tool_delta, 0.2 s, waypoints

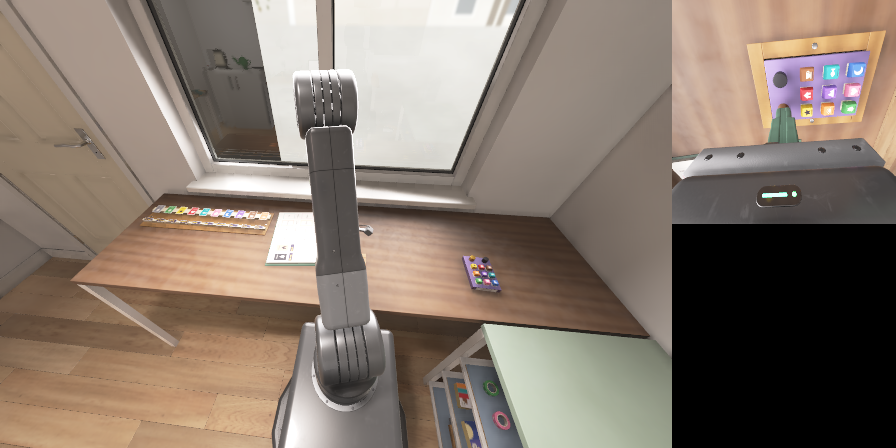R 26 687 538, 0 100 0, -9 0 -100, 0. Base. Camera 738, 0 70 72, 100 0 0

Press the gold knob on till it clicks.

R500499498500500500500 B500500500
